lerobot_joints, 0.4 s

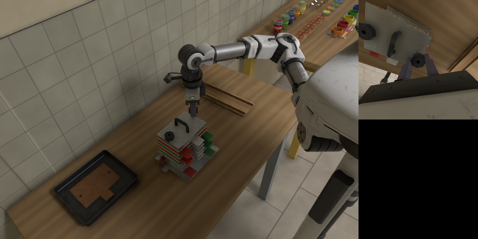R joints 39 97 -75 117 -77 100 -151, 631 142 183, 0 0 -100, 78 -63 0, 32. Torso joints 665. Base. Camera 52 582 856, 60 -39 -70, -60 -80 -7
{"j1.pos": 39.5, "j2.pos": 97.0, "j3.pos": -75.3, "j4.pos": 117.5, "j5.pos": -76.7, "j6.pos": 99.7, "j7.pos": -151.0, "grip.pos": 29, "t1.pos": 664.9, "forward.pos": 0.0, "left.pos": 0.0, "turn_left.pos": 0.0}

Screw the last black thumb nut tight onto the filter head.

{"j1.pos": 39.4, "j2.pos": 96.6, "j3.pos": -75.9, "j4.pos": 117.7, "j5.pos": -77.3, "j6.pos": 99.3, "j7.pos": -150.9, "grip.pos": 20, "t1.pos": 664.9, "forward.pos": 0.0, "left.pos": 0.0, "turn_left.pos": 0.0}
